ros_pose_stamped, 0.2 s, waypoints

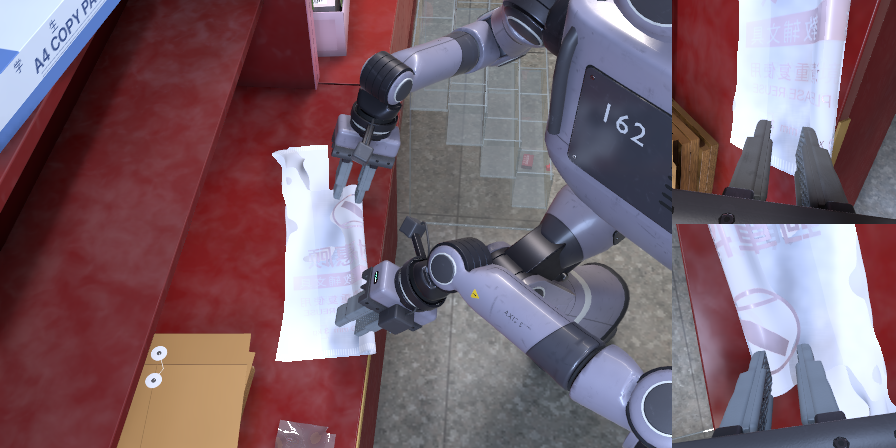R 281 -401 26, 35 -5 -93, 73 -61 31, 24. L 424 -203 29, 45 -50 -74, -55 51 -67, 24. Camera 757 307 968, -34 -54 -77, -80 60 -7
right_pose: {position: {x: 0.2805, y: -0.4007, z: 0.0262}, orientation: {x: 0.885, y: 0.429, z: 0.149, w: 0.102}}
right_gripper: {position: 0.0239}
left_pose: {position: {x: 0.4241, y: -0.2034, z: 0.0288}, orientation: {x: -0.363, y: 0.860, z: -0.339, w: 0.116}}
left_gripper: {position: 0.0235}

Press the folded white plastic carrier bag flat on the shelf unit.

right_pose: {position: {x: 0.2805, y: -0.4006, z: 0.0322}, orientation: {x: 0.885, y: 0.429, z: 0.149, w: 0.102}}
left_pose: {position: {x: 0.4241, y: -0.2034, z: 0.0348}, orientation: {x: -0.363, y: 0.860, z: -0.339, w: 0.116}}
